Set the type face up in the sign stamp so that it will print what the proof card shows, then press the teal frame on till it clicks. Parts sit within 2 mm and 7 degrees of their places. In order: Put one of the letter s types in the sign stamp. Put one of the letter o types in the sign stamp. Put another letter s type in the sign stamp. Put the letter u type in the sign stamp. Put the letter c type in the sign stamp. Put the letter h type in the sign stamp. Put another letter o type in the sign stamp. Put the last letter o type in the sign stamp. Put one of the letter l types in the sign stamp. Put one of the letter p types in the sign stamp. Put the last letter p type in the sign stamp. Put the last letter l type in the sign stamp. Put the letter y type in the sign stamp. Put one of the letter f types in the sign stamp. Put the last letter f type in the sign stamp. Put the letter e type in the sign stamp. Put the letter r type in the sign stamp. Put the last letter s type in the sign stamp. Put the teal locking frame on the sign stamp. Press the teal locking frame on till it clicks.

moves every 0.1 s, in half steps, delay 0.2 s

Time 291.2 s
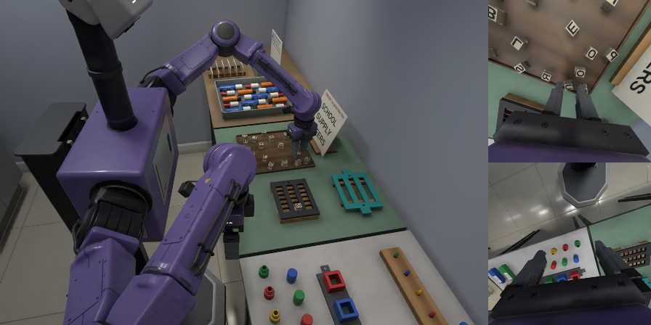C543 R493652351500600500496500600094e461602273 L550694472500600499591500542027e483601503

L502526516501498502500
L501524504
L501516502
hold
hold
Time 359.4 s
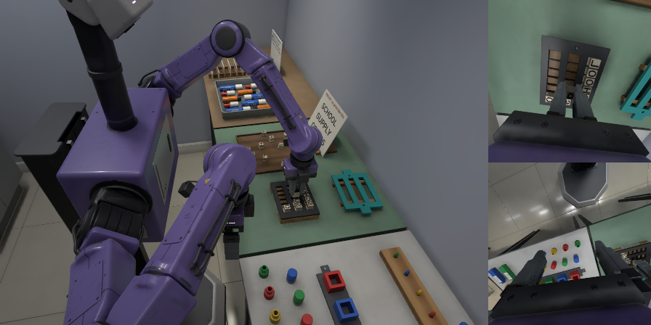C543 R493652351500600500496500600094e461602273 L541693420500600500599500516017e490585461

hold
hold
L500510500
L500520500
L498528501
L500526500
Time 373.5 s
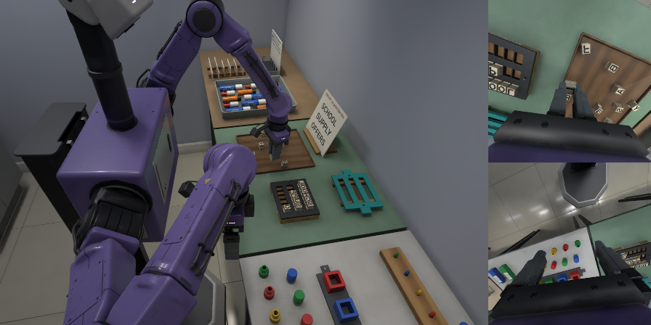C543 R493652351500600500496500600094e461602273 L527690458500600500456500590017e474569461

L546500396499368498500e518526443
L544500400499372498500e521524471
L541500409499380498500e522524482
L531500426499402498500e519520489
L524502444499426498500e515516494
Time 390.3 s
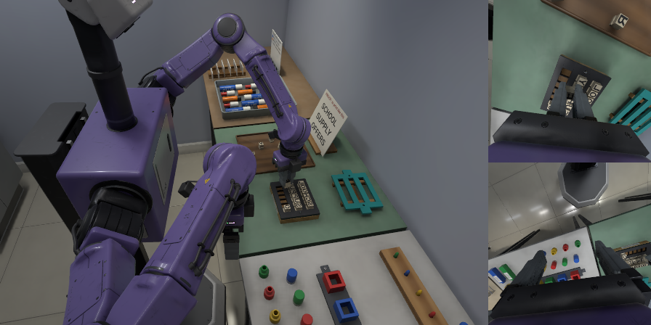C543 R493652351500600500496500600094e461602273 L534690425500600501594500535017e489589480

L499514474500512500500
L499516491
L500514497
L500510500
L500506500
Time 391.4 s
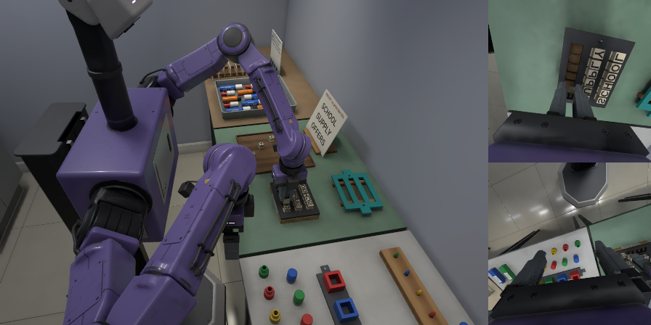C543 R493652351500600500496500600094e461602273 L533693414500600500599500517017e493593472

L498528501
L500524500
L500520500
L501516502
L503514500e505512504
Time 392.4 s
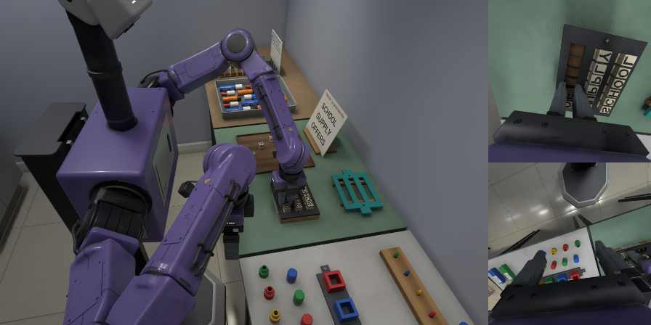C543 R493652351500600500496500600094e461602273 L533699414500600500599500517017e496596471

hold
hold
hold
L499490498
L499472498
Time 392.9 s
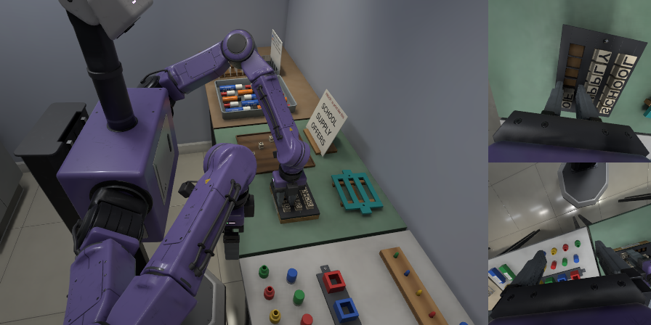C543 R493652351500600500496500600094e461602273 L533700414500600500599500517027e496597471

L495464506500498500500
L488468521500494500500
L475480545500486500500
L459488573500478500500
L443494599500470500500e451462576
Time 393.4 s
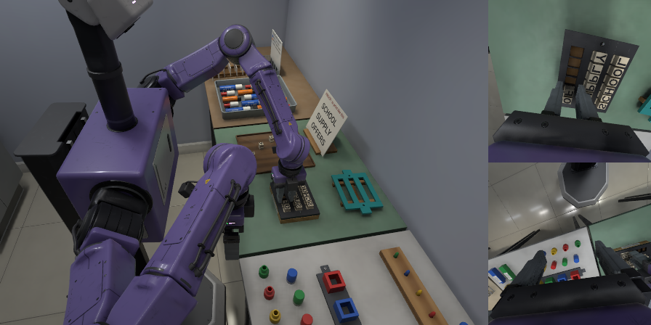C543 R493652350500600500496500600094e461602273 L532695416500600500598500518027e494594473

L431496617500464500500e438462588
L424498628500460500500e428464595
L420500633500458500500
L421500630501458502500
L424500625501460502500
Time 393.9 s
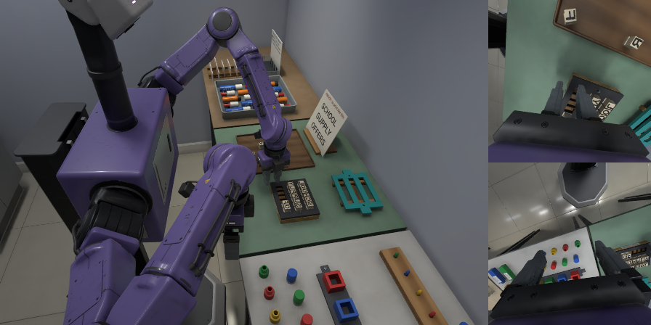C543 R493652351500600500496500600094e461602273 L521694436501600500592499539027e484587486

L433502606501466502500e417488573
L447504584501474502500e433496557
L463512555501482502500
L480520531
L493526515
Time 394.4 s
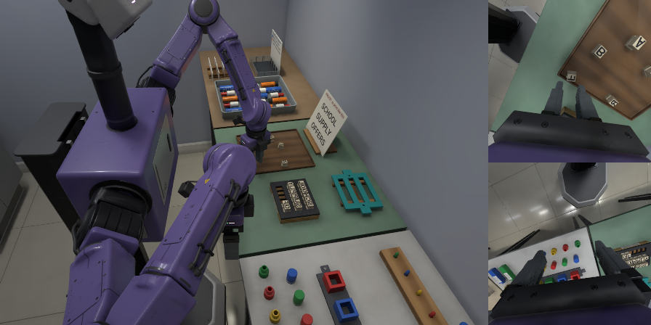C543 R493652351500600500496500600094e461602273 L508694457500600500581500559027e468583502

L499524506
L500518503
hold
hold
hold
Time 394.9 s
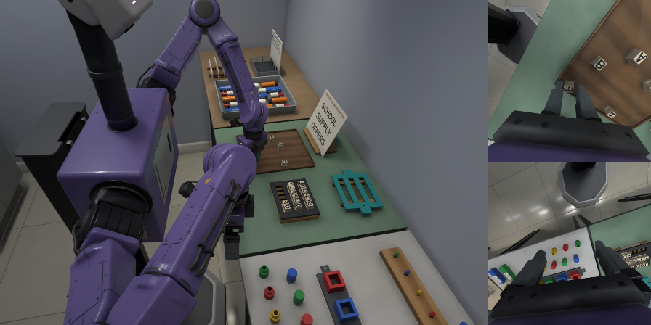C543 R493652351500600500496500600094e461602273 L507698459500600500579500561027e468584504

hold
L500514500
L500526500500498500500
L498534501
L500530500
L500520500
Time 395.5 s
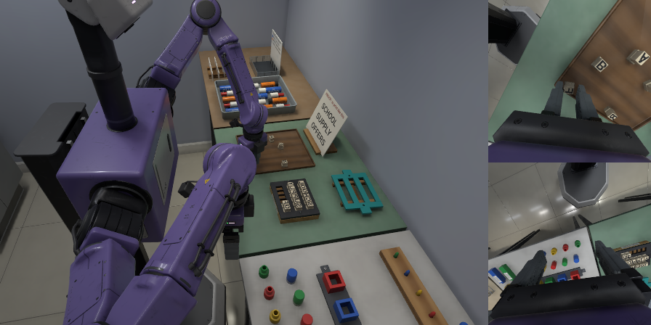C543 R493652351500600500496500600094e461602273 L506700459500600500579500561027e469584503

L500510500
hold
hold
hold
L500500500500500500486
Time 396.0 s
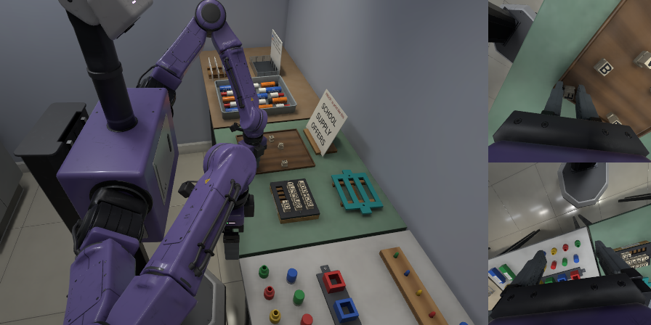C543 R493652351500600500496500600094e461602273 L506704460500600500578500562027e472585502

hold
hold
hold
L500484500
L500456500500500500494e467486516
L503434493500502500500
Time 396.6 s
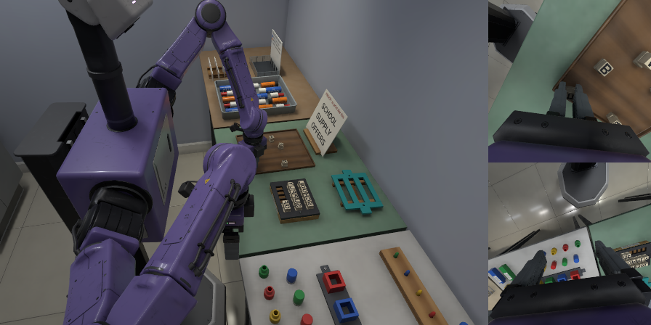C543 R493652351500600500496500600094e461602273 L506704460500600500578500562017e472585502

L511426480500506500500
L523434459500514500500
L541452434500524500500
L557468411500532500500
L567484394498538501500e575514437
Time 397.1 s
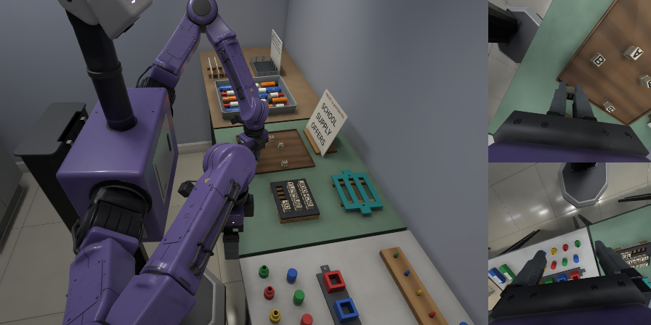C543 R493652351500600500496500600094e461602273 L508693456500600500581500559017e467581501

L571494383498540501500e582524429
L574498379497542500500e584532425
L574500379497542500500e579536422
L571500383497540500500e571538420
L562500397499534498500e558536429
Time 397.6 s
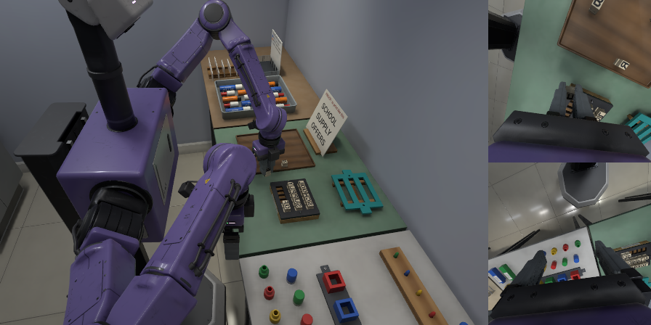C543 R493652351500600500496500600094e461602273 L520690438499600501592500540017e480584491

L548500419499526498500
L532504445499518498500
L516512471
L506516488
L503518498
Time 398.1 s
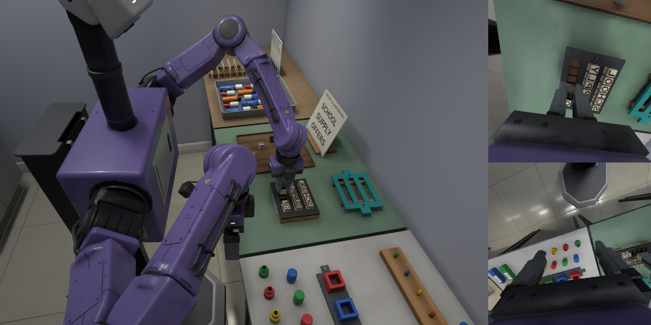C543 R493652350500600500496500600094e461602273 L531690419499600501598500518017e491591477

hold
L501508502
hold
L500504500
hold
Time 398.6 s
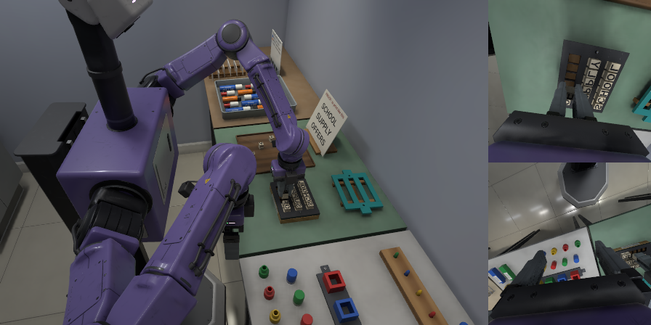C543 R493652351500600500496500600094e461602273 L532692418500600500599500517017e492592476

L500502500
hold
hold
L498510501
L500518503
L500526503
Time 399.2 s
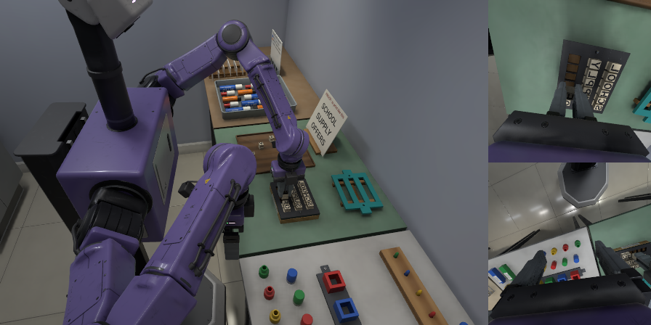C543 R493652351500600500496500600094e461602273 L532693418500600500599500517017e492592476

L500526503
L500524500
L500520500
L500516500
L501514502
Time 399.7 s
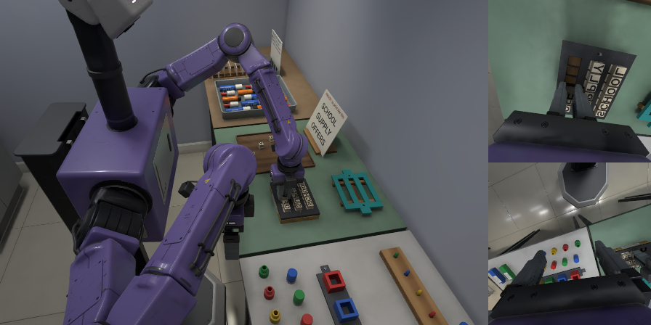C543 R493652351500600500496500600094e461602273 L532698419500600500599500517017e494594475

hold
hold
hold
hold
hold
L503500500500500500510
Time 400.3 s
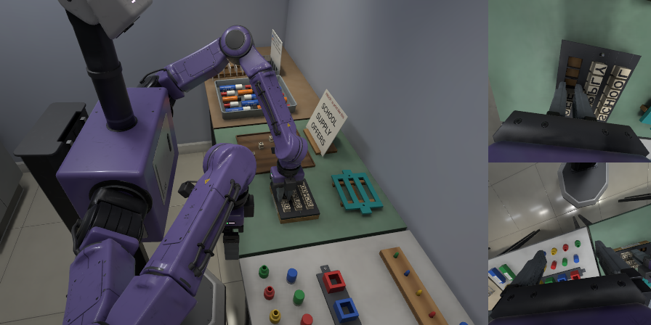C543 R493652351500600500496500600094e461602273 L532700419500600500599500517017e494595475

hold
hold
hold
L497496500
L497482500
L500468503
